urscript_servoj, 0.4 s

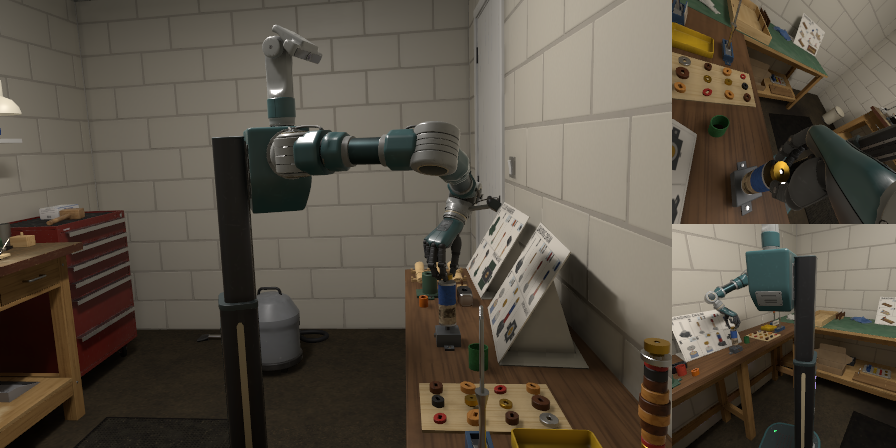R joints 92 43 -113 100 104 -101 -154, 420 -212 182, 1 1 -100, -87 -49 -1, 25, tips 15 25 125, 24 64 126, 6 66 126, -10 40 66, -21 39 60. Torso joints 799. Base. Camera -111 -1448 515, 20 97 -14, 98 -21 -5
servoj([1.6008, 0.7503, -1.9750, 1.7384, 1.8124, -1.7606, -2.6855])
rq_move(189)
set_thumb([0.015, 0.025, 0.125])
set_index([0.024, 0.064, 0.126])
set_middle([0.006, 0.066, 0.126])
set_ring([-0.010, 0.040, 0.066])
set_little([-0.021, 0.039, 0.060])
set_torso([0.799])
set_base([0.000, 0.000, 0.0000])

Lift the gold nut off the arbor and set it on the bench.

servoj([1.6098, 0.7546, -1.9683, 1.7453, 1.8185, -1.7704, -2.6825])
rq_move(236)
set_thumb([0.016, 0.041, 0.121])
set_index([0.023, 0.057, 0.123])
set_middle([0.006, 0.055, 0.122])
set_ring([-0.010, 0.040, 0.062])
set_little([-0.020, 0.039, 0.056])
set_base([0.000, 0.000, 0.0006])
